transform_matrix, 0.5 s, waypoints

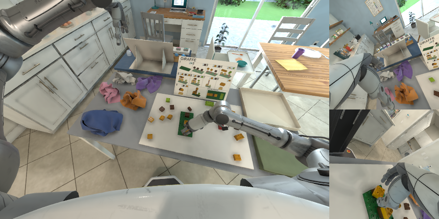R 434 -178 79, 23 13 -96, -35 94 5, 46, tips 14 20 134, 26 82 135, 7 82 135, -11 43 71. L 688 140 515, 0 0 -100, -100 0 0, 104, tips 9 10 133, 25 -112 135, 6 -113 135, -11 -113 131. Base. Camera 129 -5 724, 59 -4 -80, -6 -100 0
right matrix: -0.910 -0.349 0.226 0.434 -0.326 0.936 0.134 -0.178 -0.258 0.049 -0.965 0.079; gripper: 0.046; thumb: 0.014 0.020 0.134; index: 0.026 0.082 0.135; middle: 0.007 0.082 0.135; ring: -0.011 0.043 0.071
left matrix: 0.000 -1.000 -0.002 0.688 -1.000 0.000 0.002 0.140 -0.002 0.002 -1.000 0.515; gripper: 0.104; thumb: 0.009 0.010 0.133; index: 0.025 -0.112 0.135; middle: 0.006 -0.113 0.135; ring: -0.011 -0.113 0.131
base: 0.000 0.000 0.000

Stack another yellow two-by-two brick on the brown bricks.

right matrix: -0.901 -0.375 0.216 0.437 -0.330 0.918 0.220 -0.179 -0.281 0.127 -0.951 0.068
left matrix: 0.000 -1.000 -0.002 0.688 -1.000 0.000 0.001 0.140 -0.001 0.002 -1.000 0.515
